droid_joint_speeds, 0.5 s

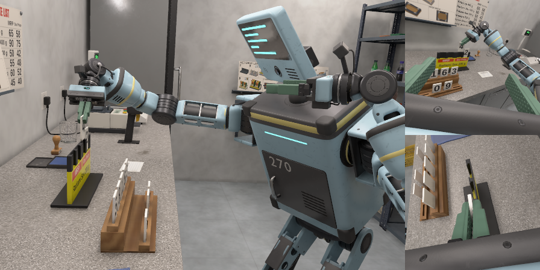R joints 115 46 -49 51 -77 91 -51, 668 -378 222, 38 65 -66, 87 -50 0, 4. L joints 89 49 -6 134 -80 62 18, 381 150 381, 41 -91 -7, -91 -41 5, 110. Torso joints 395. Base. Camera 1037 735 439, -59 -78 -21, -81 59 7

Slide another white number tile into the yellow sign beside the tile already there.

[-0.05, 0.02, 0.00, 0.04, 0.01, -0.03, -0.01, 1.00, 0.00, 0.00, 0.00, 0.00, 0.00, 0.00, 0.00, 0.00, 0.000, 0.000, 0.000, 0.000]
